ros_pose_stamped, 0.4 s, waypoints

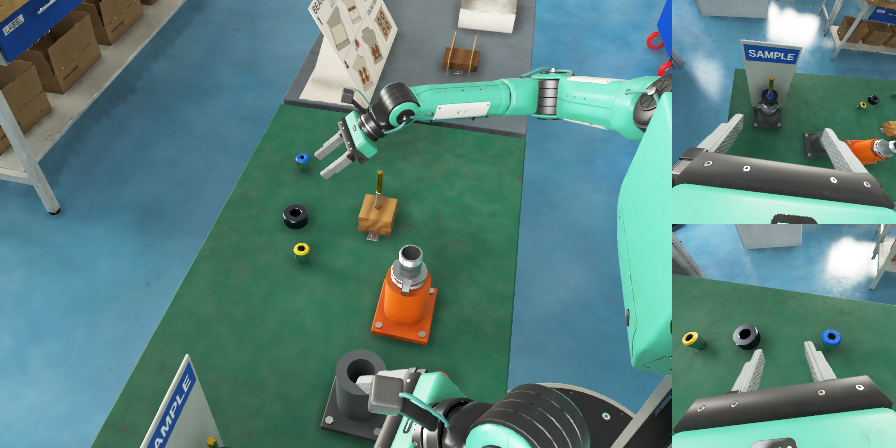R 695 -320 81, 71 34 -62, 43 -90 0, 56. L 486 390 362, 71 -18 -68, -21 -98 3, 110. Base. Camera 429 635 943, 17 -66 -73, -97 -23 -2
right_pose: {position: {x: 0.6953, y: -0.3200, z: 0.0809}, orientation: {x: -0.878, y: -0.197, z: -0.426, w: 0.096}}
right_gripper: {position: 0.0562}
left_pose: {position: {x: 0.4863, y: 0.3903, z: 0.3617}, orientation: {x: 0.913, y: -0.092, z: 0.394, w: 0.058}}
left_gripper: {position: 0.1100}
base: {forward: 0.0000, left: 0.0000, turn_left: 0.000}

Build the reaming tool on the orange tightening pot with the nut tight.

right_pose: {position: {x: 0.7302, y: -0.3889, z: 0.0796}, orientation: {x: -0.881, y: -0.156, z: -0.440, w: 0.074}}
left_pose: {position: {x: 0.4863, y: 0.3901, z: 0.3617}, orientation: {x: 0.913, y: -0.092, z: 0.394, w: 0.058}}
